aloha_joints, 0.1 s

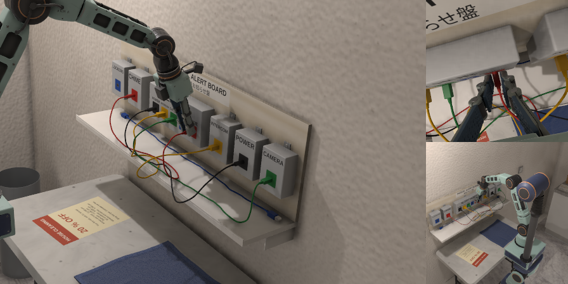R joints 2 22 -9 93 10 44 -15, 629 -73 127, 38 0 -93, -1 -100 -1, 16. Torso joints 409. Base. Camera -378 -1409 835, 58 70 -41, 79 -61 7
[0.033, 0.391, -0.152, 1.621, 0.178, 0.760, -0.257, 0.12, 0.409, 0.000, 0.000, 0.000]

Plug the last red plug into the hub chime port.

[0.032, 0.391, -0.153, 1.622, 0.178, 0.759, -0.255, 0.16, 0.409, 0.000, 0.000, 0.000]
